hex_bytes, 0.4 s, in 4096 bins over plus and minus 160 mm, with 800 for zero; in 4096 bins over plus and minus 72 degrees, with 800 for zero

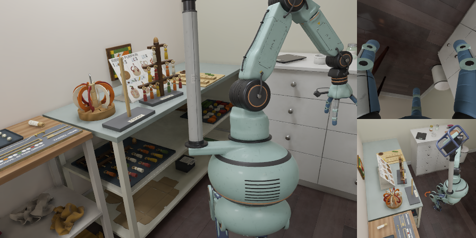R 691 505 1087, 17 98 -7, 70 -7 71, 142, tips 0 -82 147, 71 41 147, -71 41 147. Base. Camera 1283, -3 40 92, 100 7 0

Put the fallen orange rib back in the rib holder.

84B7E29B6800800800000800800800800800800800800800800800800
